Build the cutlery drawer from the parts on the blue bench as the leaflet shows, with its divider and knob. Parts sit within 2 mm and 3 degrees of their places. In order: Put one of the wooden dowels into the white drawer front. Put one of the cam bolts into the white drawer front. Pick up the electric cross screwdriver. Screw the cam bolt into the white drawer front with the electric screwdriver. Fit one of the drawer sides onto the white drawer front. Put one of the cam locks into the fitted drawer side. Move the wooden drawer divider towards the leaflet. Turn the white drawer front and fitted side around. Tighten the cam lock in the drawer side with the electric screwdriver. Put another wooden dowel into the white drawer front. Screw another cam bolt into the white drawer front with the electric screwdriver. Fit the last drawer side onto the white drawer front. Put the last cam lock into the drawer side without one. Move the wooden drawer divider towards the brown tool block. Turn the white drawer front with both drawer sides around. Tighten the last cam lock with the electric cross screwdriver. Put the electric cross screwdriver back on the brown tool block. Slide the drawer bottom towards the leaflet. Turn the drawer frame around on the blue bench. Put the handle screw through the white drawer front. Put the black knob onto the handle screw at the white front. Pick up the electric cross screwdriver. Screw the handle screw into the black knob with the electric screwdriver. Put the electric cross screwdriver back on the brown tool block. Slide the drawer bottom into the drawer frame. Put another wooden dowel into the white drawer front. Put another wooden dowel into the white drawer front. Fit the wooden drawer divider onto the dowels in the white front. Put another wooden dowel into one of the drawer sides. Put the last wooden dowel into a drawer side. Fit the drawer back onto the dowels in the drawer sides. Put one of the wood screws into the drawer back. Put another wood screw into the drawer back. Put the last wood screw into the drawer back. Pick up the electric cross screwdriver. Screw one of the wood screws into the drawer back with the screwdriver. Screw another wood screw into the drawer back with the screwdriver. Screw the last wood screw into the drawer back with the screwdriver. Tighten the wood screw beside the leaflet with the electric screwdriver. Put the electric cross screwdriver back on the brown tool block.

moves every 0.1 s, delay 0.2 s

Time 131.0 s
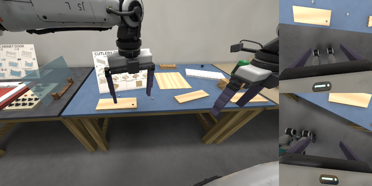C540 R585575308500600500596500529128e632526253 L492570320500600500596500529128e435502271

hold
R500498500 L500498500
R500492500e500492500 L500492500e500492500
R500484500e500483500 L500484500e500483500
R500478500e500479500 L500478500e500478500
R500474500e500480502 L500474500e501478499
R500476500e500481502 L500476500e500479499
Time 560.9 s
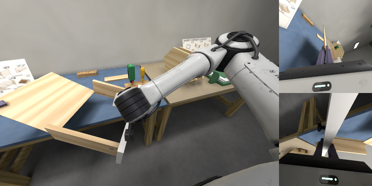C540 R493590330498573569404480518019e560524315 L368571315550514586538408493004e366545190

L500502501503500498500
L501500501
hold
R499497498498499504500 L501496500501500499500
Re502497499 L501495500
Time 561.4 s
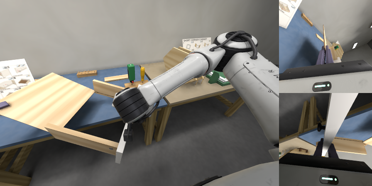C540 R493590330499573569404480520019e560524315 L368573315550512586537408491004e366545191

Re500497499 L501495500
Re499497499 L501496499501499499500
Re499496499 L502496499
Re499496499 L501496500
Re498496499 L501495500
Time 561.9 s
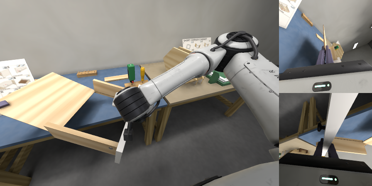C540 R493590330498573568404479520019e561524315 L368572315550513586538408492004e366545191

Re498496499 L501495500500499498500
Re497496499 L502495500
Re496496499 L502496500
Re495496499 L502496500
Re495496499 L502496500500499498500
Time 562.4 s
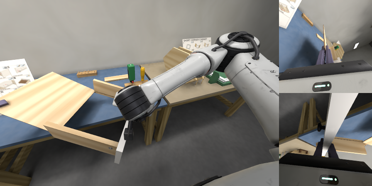C540 R493590330497574567404478520019e562524315 L369570315549514586538408493004e366545190

Re494496499 L502496500
Re494496499
Re493495499
R499497498e493495499
Re493495499
Re493495499
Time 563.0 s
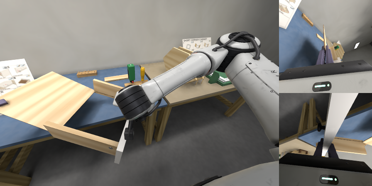C540 R493590330497574567404478520019e562524315 L369570315549515586539408494004e366545190

Re493495499 L501499501
Re493495499 L500504500500499494500
Re494495499 L498510500500499492500
Re494496499 L497513500500499491500
Re494496499 L496513499500500491500
Re495496499 L496513499500500491500
Re496496499 L497513499500500491500
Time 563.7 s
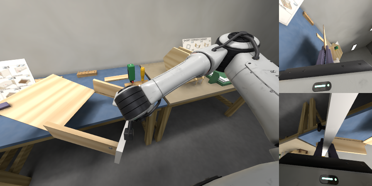C540 R493590330497573568404478519019e561524315 L367575315550511586530405495004e365546193

Re496496499 L499511499501500493500
Re496496499 L501509498501500495500
Re497496499 L504506498501500496500
Re497496499 L507504498
Re497496499 L505501499501500498500
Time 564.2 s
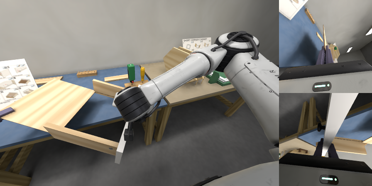C540 R493590330497573568404479519019e561524315 L367582315551507586520402496004e365548195

Re498496499
Re498496499
Re498496499
Re498496499 L501498499
Re498496499
Re498496499 L502498499
Re498496499 L508500498
Re497496499 L515501497
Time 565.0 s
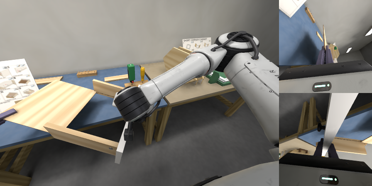C540 R493590330497573568404479519019e561524315 L368582314551507586520402496004e365548195

Re497496499 L522503495500501498500
Re498496499 L527504495
Re498496499 L531505494
Re497496499 L534505493
Re497496499 L535506493
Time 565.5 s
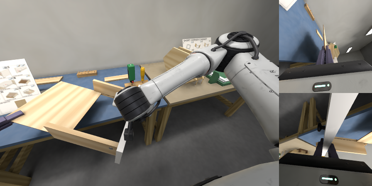C540 R493590330498573568404479519019e561524315 L379585313551507586519402497004e366547190

Re497496499 L535506493
Re497496499 L535506493
Re498496499 L536505493
Re497496499 L535505493
Re497496499 L534506493
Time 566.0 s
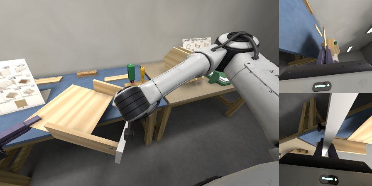C540 R493590330498573568404479519019e561524315 L397589309551507586519402496004e367545186

Re497496499 L529504494501502498500
Re498496499 L522503495
Re498496499 L515501497
Re498496499 L511500498
Re498496499 L509500498
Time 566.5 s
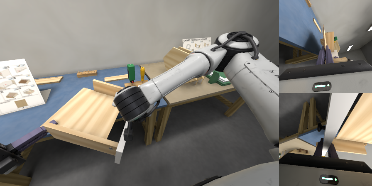C540 R493590330498573568404479519019e561524315 L412592306551507586520402497004e367546186

Re497496499 L508500498
Re498496499
Re498496499
Re498496499
Re498496499
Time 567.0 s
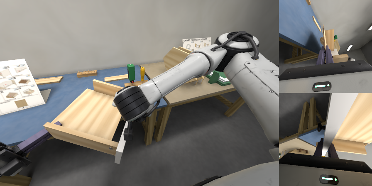C540 R493590330498574568404479519019e561524315 L415593305551507586519402497004e367546186

Re498496499
Re498496499
Re498496499 L501499499500500500520
Re498496499
Re498496499
Re497496499 L500499500
Re497496499
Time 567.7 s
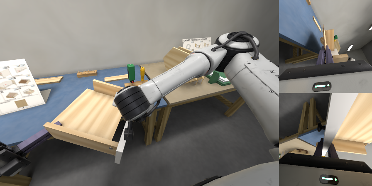C540 R493590330498574568404479519019e561524315 L416592305551508586520402497004e367546186

Re498496499
Re499496499
Re500497499
Re500497499 L499500497
Re500497499 L494499488
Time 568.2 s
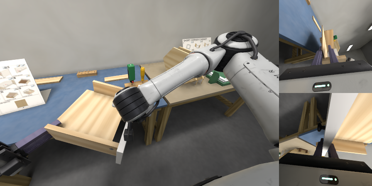C540 R493590330498573568404481519019e560524315 L416592305551507586519402497024e367546186

Re500497499 L487498479501500500476
Re500497499 L478497473501501502500
Re500497499 L472497473501503504500
Re500497499 L466497482503506508500
Re498497499 L461497493505509512500
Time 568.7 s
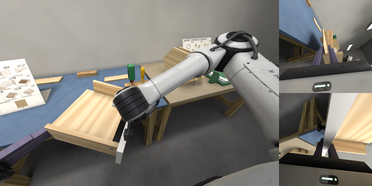C540 R493590330497574568404479518019e561524315 L406591295553508585522403495004e369541177

Re497496499 L457499498505510515500
Re497497499 L459498500505510515500
Re501497499 L459498500506510514500
Re501497499 L459498500506510513500
Re500497499 L459498501507510513500
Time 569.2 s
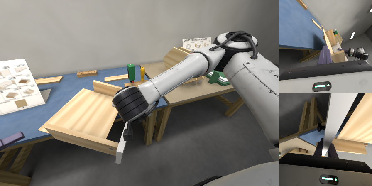C540 R493590330498573568404481519019e560524315 L384590293565515575543412480000e368543183

Re500497499 L460498500507510513500
Re500497499 L462498500507510512500
Re500497499 L463498500507510511500
Re500497499 L468498501506509509500
Re500497499 L475499501505507508500
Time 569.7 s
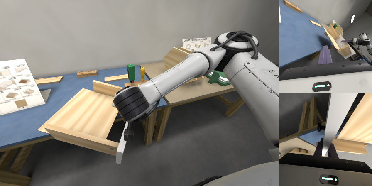C540 R493590330498573568404481519019e560524315 L362589293574522563556427460000e365551202

Re500497499 L483498501510506511500
Re500497499 L493498501521508518500
Re500497499 L499499500529510524500
Re500497499 L500500500532510525500
Re500497499 L500500500533510525500
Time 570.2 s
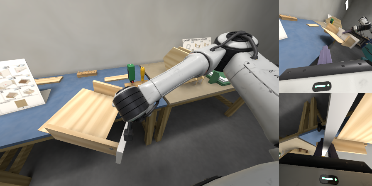C540 R493590330499573568404481519019e560524315 L354589293577525559564461433000e366555217

Re500497499 L500500500533511526500
Re500497499 L500499500532511526500
Re500497499 L500499500532510526500
Re500497499 L505499503528510522500
Re500497499 L516500509517510514500
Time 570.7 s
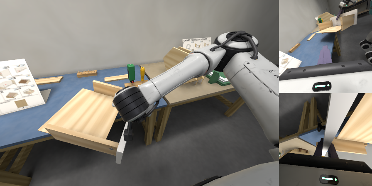C540 R493590330499573568404481519019e560524315 L354589293577525559548538421000e366556217

Re500497499 L527500516510510509500
Re500497499 L533500521508511509500
Re500497499 L536500522509512510500
Re500497499 L537500523509513509500
Re500497499 L537500523509513509500
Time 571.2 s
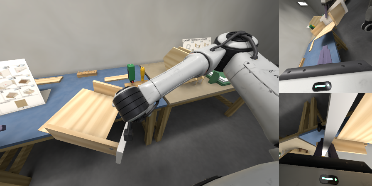C540 R493590330499573568404481519019e560524315 L369589302582529549521565426000e367555218

Re500497499 L537501523509513508500
Re500497499 L537501523510513508500
Re500497499 L537500523510513508500
Re500497499 L537500523510514507500
Re500497499 L537500522510514506500
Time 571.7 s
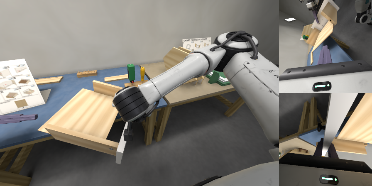C540 R493590330499573568404481519019e560524315 L389590315588535532492578438000e370555230

Re500497499 L535501519509512506500
Re500497499 L530502512506508504500
Re500497499 L525502506504504502500
Re500497499 L521502501502502501500
Re501497499 L518502498
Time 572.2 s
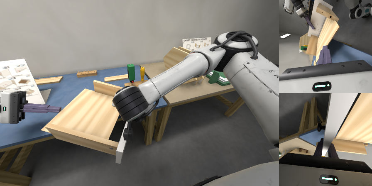C540 R493590330499573568404481520019e560524315 L407591324590539520474584453000e374556240

Re502497499 L517503497
Re500497499 L516503497
Re501497499 L513503497
Re501497499 L510502497
Re500497499 L508501497
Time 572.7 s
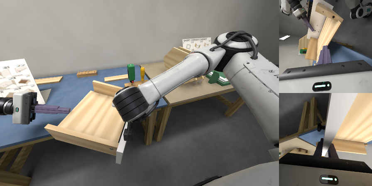C540 R493590330498573568404480519019e560524315 L416593322590539520473584453000e372557236

Re500497499 L506501498
Re499497499 L506501498
Re499497499 L505501499
Re500497499 L504500499
Re500497499
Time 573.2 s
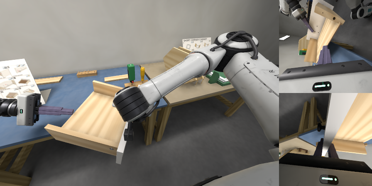C540 R493590330498573568404481519019e560524315 L420594322590539520474584453000e372557234

Re500497499
Re500497499
Re500497499
Re500497499
Re500497499 L500500500
Re500497499
Re500497499
Re500497499
Re500497499
Re500497499
Re500497499 L500500499
R500495498e502496498
R504484500e509491496 L494498500
R509471502e520487493 L486497502
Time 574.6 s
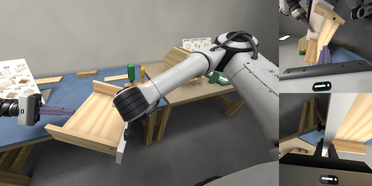C540 R493590330498573568404481519019e560523315 L420594322590539520474584453000e372557234

R516459503e529485489 L484496503
R519449505e532482486 L486495503
R520445506e533481484 L491497501
R521444506e531483483
R521445506501501504500e528485482
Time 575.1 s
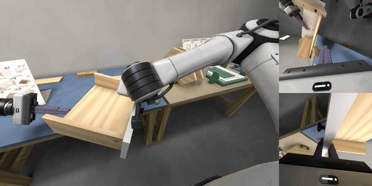C540 R501572332498574567404481518019e575514310 L413593323590539520474584453000e373557238

R521445506e525487482
R521445506e523487482
R520446506e522482478
R516455505e516483479
R511465503e510490486
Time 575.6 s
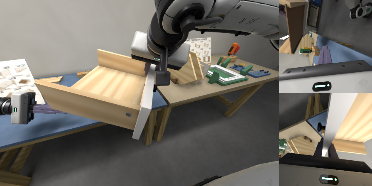C540 R512544335498574567403481518019e588505300 L413593323590539520474584453000e373557238

R506480501e504496493
R502491500e503500497
Re502501499
hold
hold
